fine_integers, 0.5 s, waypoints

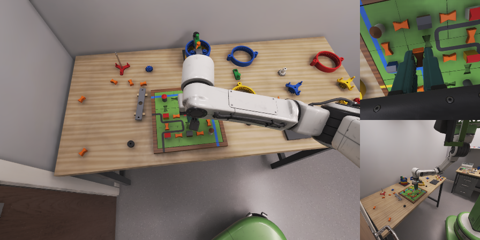R 707 -8 88, 0 -1 -100, 40 92 -1, 15. Base. Head -30 65. Camera 495 165 645, 37 -21 -91, -50 -87 0
70662,-842,8845,-6345,-30744,138,1504,0,0,0,-5237,11349

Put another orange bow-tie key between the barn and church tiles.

71795,152,8492,-6403,-30792,16,904,-8,28,3,-5254,11331
